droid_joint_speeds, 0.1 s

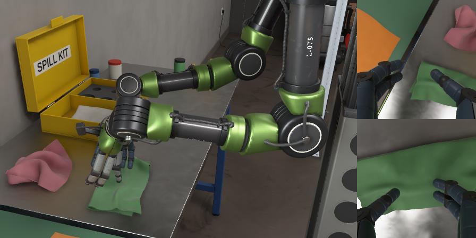R joints -29 15 69 39 -71 104, 486 74 46, 0 0 -100, 10 -100 0, 55, tips 0 -37 145, 12 35 147, -12 35 147. L joints 19 -13 112 49 -76 85, 483 254 151, 42 0 -91, 38 -91 18, 46, tips 0 32 145, 12 -31 147, -12 -31 147. Torso joints 775. Base. Camera 77 1050 713, 22 -87 -43, -96 -27 4

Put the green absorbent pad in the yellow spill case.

[0.00, 0.05, -0.24, 0.05, 0.14, -0.13, 0.56, 0.000, 0.000, 0.000, 0.000, 0.000, 0.000, 0.000, 0.000, 0.000, 0.00, 0.00, 0.00, 0.00, 0.00, 0.00, 0.63, 0.000, 0.000, 0.000, 0.000, 0.000, 0.000, 0.000, 0.000, 0.000, 0.000, 0.000, 0.000, 0.00]
